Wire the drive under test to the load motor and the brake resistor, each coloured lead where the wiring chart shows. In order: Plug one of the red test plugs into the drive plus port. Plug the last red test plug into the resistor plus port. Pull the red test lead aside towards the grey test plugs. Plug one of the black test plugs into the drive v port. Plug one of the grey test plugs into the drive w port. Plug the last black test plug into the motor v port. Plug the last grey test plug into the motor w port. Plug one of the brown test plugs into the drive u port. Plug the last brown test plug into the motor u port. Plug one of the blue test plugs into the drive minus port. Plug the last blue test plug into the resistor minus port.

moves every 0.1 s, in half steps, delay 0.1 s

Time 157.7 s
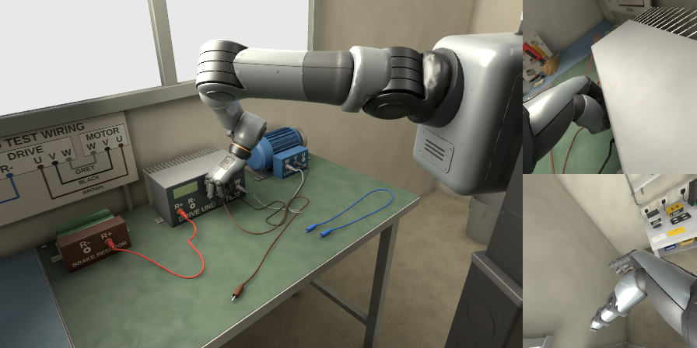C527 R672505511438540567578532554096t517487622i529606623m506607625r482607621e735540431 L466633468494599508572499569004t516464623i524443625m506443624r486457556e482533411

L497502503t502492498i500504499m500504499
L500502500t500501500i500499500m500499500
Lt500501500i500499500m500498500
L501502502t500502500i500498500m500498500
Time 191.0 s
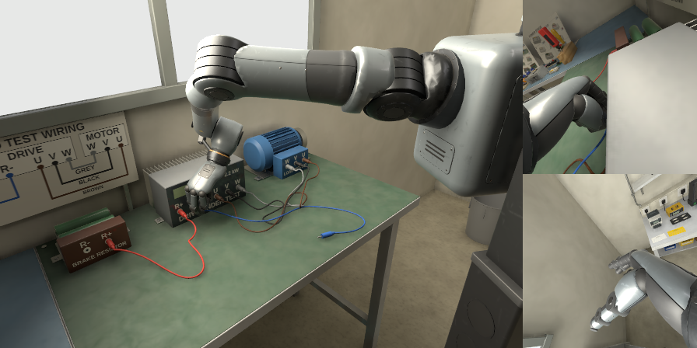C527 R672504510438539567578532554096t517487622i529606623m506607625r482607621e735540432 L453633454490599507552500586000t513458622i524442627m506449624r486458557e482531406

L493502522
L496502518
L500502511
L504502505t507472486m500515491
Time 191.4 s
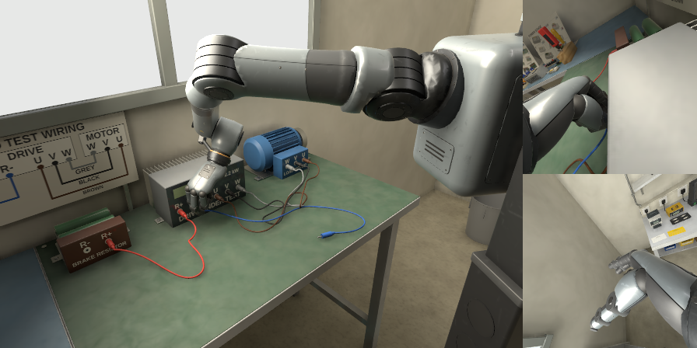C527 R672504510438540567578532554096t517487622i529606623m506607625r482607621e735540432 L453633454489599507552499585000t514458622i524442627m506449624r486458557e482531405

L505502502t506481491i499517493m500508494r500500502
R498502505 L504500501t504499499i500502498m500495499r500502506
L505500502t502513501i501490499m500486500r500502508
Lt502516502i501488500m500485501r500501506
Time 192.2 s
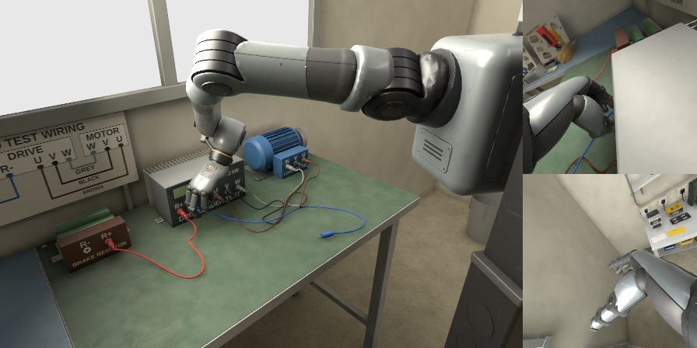C527 R671505511438540568578532553096t517487622i529606623m506607625r482607621e735539431 L454631453489599509553498585026t517474624i525432625m506430625r487460567e482528403

R500500500 L520472484501496504500i500499500
L536470481503492508500
R502500499 L558476477505486513500
L580482473508480516500
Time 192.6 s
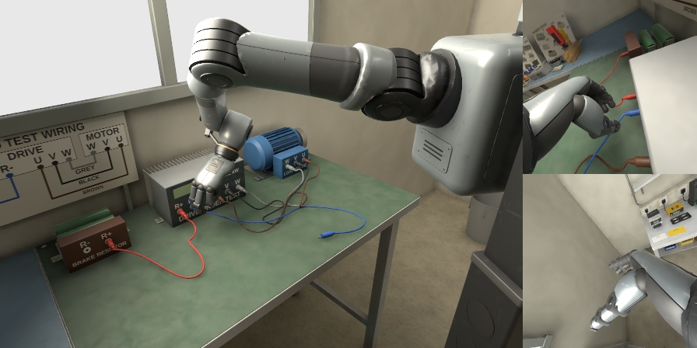C527 R671505511438540567578532553096t517487622i529606623m506607625r482607621e735539431 L462625449483598510548499588027t517475624i525431625m506432625r487460567e483524399

R504500499 L599488473509472514500
L612494474510466511500
L620498478510464503500
L627502481509462497500
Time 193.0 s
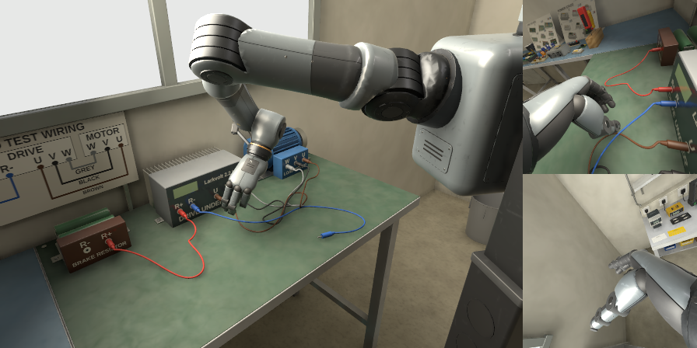C527 R671505511438540567578532554096t517487622i529606623m506607625r482607621e735540431 L487623443472595513523494597027t517475624i525431625m506432625r487460567e483523399

L630506482509460488500
L631508484507460485500
L627510488504460482500
L624512491501462478500
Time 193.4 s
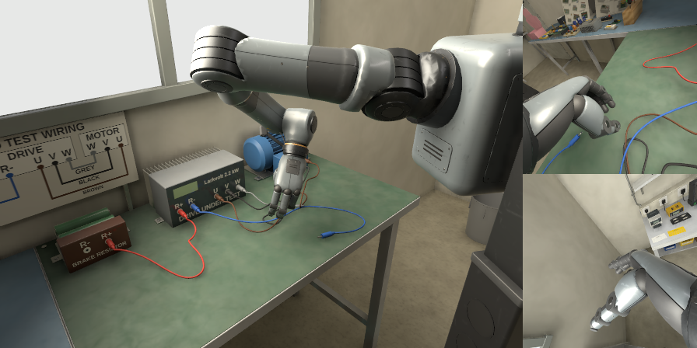C527 R671505511438540567578532554096t517487622i529606623m506607625r482607621e735540431 L512625440477597510497489599027t517475624i525431625m506432625r487460567e482529404

L619516493499464479500e496532536
L611520494497466480500
L596524495496472484500
L579526495493478488500
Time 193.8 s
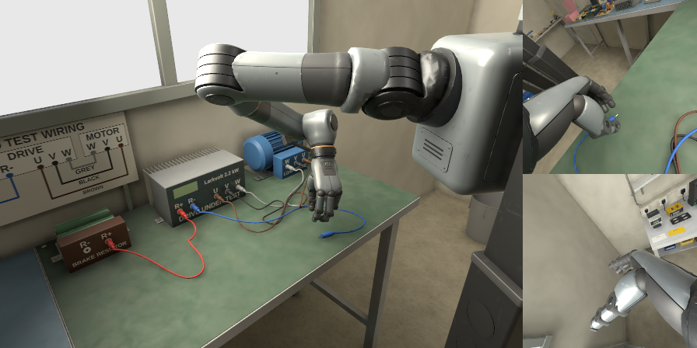C527 R671505511438540567578532553096t517487622i529606623m506607625r482607621e735540431 L535628438488599504472492596027t517475624i525431625m506432625r487460567e482537412

L554522495495486491500
L531516497496492495500
L515508499
hold
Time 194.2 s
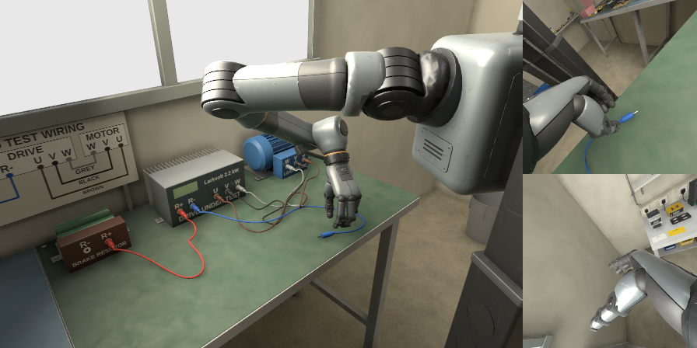C527 R671505511438540567578532554096t517487622i529606623m506607625r482607621e735540431 L543632437491600500465497594027t517475624i525431625m506432625r487460567e483543416

hold
hold
L497504499t500497500i500501500m500501500
L493510498500498500500t501492498i500504499m500504499r500500499
L490518497t500497499i500502499m500502499r500501500
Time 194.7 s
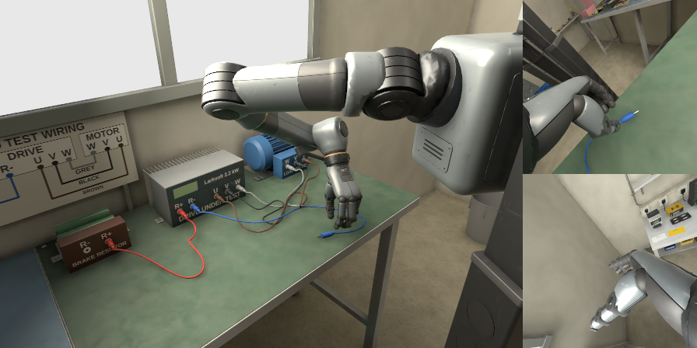C527 R671505511438540567578532554096t517487622i529606623m506607625r482607621e735540431 L543633436491600500464497593020t517470623i525434624m506434624r487460566e483543415

L488526496t500501500i500501500m500501500r500501500
L490532495
L493532498t500500501m500502501
L497530499t500499500m500501500r500499500
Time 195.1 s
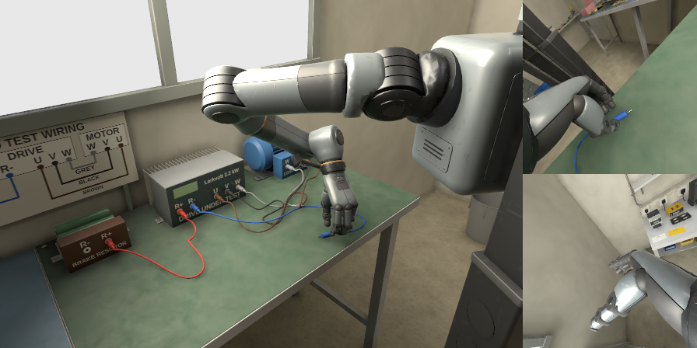C527 R671505511438540567578532554096t517487622i529606623m506607625r482607621e735540431 L541639436491600500464497593022t517472623i525433624m506434625r487460567e483546415

L499526498t500493499i500503500m500503499r500499499
L500520500t500499500i500501500m500501500r500499500
L499516503502498499500t500495499i500502499m500502500r500500499
Lt501492498i500504499m500504500r500500497
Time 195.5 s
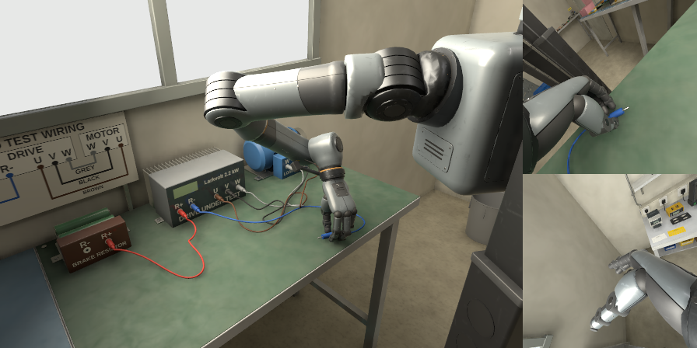C527 R672505511438540567578532554096t517487622i529606623m506607625r482607621e735540431 L541642435492600499464498593015t517469623i525436624m506438623r487459566e483548416

Lt501486496i500506499m500505499
Lr500500497
Lm500504499r500500497
L496510508t501492497i500506499
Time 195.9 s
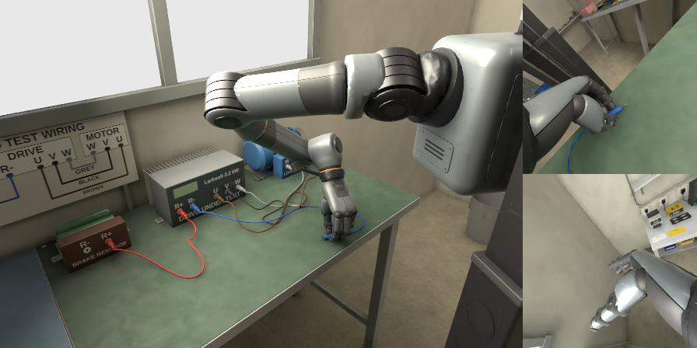C527 R672505511438540567578532554096t517487622i529606623m506607625r482607621e735540431 L541642435492600499464498593007t517462622i525437624m506441622r487459562e483548416

L496506508r500500497
L496496506t501492497m500505499
L491484503505502502500t501492497r500499497
L480470497503504503500t501491497i500506498
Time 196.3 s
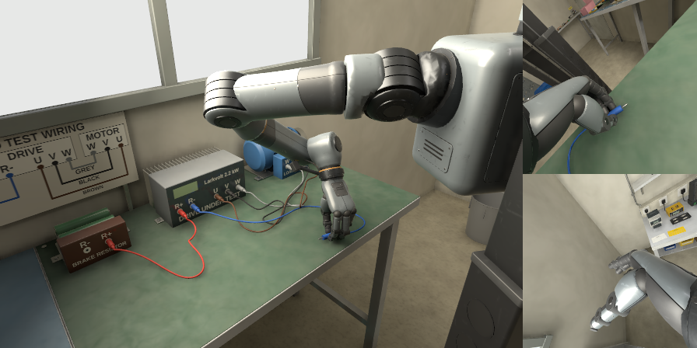C527 R671505511438540567578532553096t517487622i529606623m506607625r482607621e735540431 L540641436492600500464497593006t517462622i525438624m506441623r487459559e483546415

L463460492504508505500r500499498
L439458490505514507500t500495499i500504499m500503499r500499498
L416462490504520511500
R498500501 L395470485501524515500r500499499
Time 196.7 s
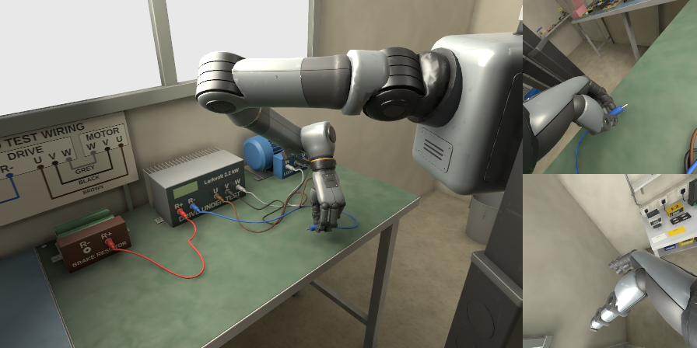C527 R672505511438540567578532554096t517487622i529606623m506607625r482607621e735540431 L527632434487599505474492596007t517463622i525438624m506441623r486458556e481535407

L383476477497528516500t501493498i500504499
L378480464494532517500t501491497i500505499m500504499
L377484453492534518500t501489496i500506498m500505498
L377488443488534519500m500506498
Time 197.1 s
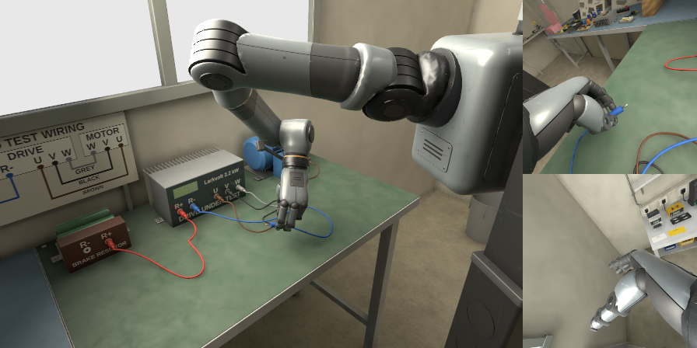C527 R671505511438540567578532554096t517487622i529606623m506607625r482607621e735540431 L498628426475597506501494600006t517462622i525439624m506442624r486457556e483522397

L376490439486536520500t501489496i499507498
L374492441485538518500
L369496445485538516500
L364498449486538514500
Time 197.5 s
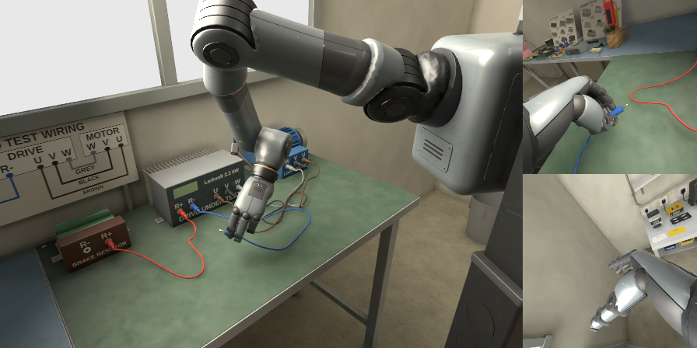C527 R671505511438540567578532554096t517487622i529606623m506607625r482607621e735540431 L474626415466594504525504597005t517462622i525439624m506442624r486457556e487513390

L360500455487538511500e512482481
L360502460489538506500
L362502461494536500500
L365504462497536497500
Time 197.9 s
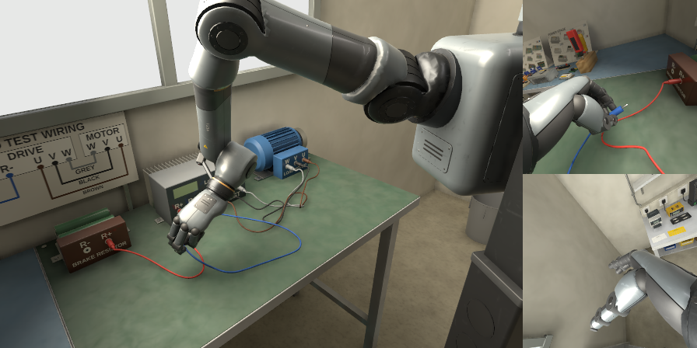C527 R671505511438540567578532554096t517487622i529606623m506607625r482607621e735540431 L440626406464593508552513584005t517462622i525439624m506442624r486457556e490509386

L371506466502534495500
L379510472506532494500
L389512475509530490500
L402516482511526490500
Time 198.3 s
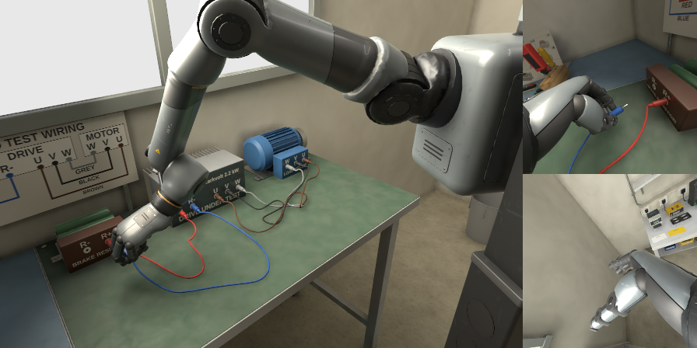C527 R671505511438540567578532554096t517487622i529606623m506607625r482607621e735540431 L416628400473594519571506570005t517462622i525439624m506442624r486457556e489511387

L416516490512520491500
L444514497509512497500
L467510502508506499500
L484506504
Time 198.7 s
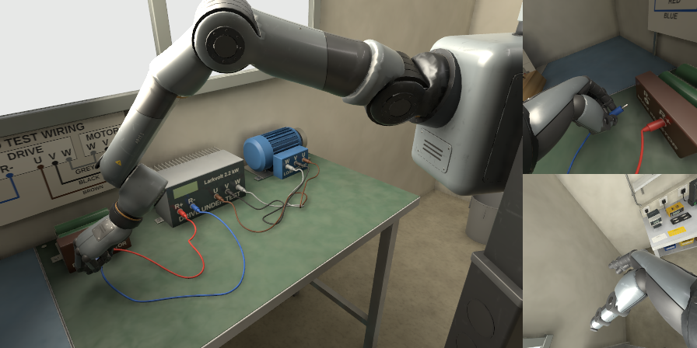C527 R671505511438540567578532554096t517487622i529606623m506607625r482607621e735540431 L406631400478594527576499565005t517462622i525439624m506442624r486457556e486516389

L492502501502502499500t501493498i500504499m500503499
hold
hold
hold
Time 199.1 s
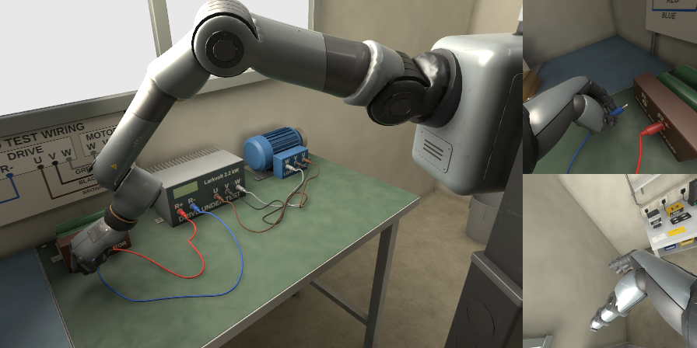C527 R671505511438540567578532554096t517487622i529606623m506607625r482607621e735540431 L405631400479594527577499564006t517463622i525439624m506442624r486457556e486517389

L497502503497500497500
L496502506494500494500
L493502509488500490500
L490504514482500485500
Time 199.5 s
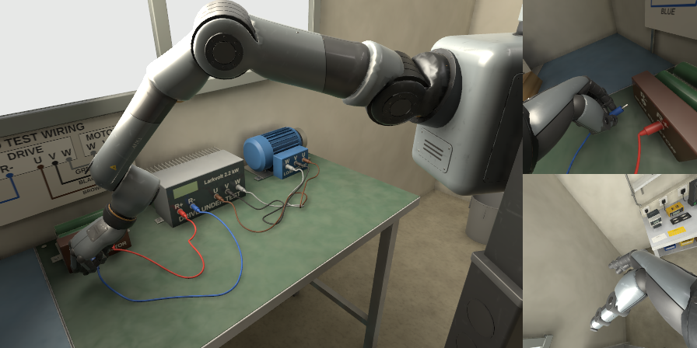C527 R671505511438540567578532554096t517487622i529606623m506607625r482607621e735540431 L403632401484597521577499564006t517463622i525439624m506442624r486457556e485518389

L489506517481500483500
L489506517482500485500
L485502518485502488500
L485500518491502493500
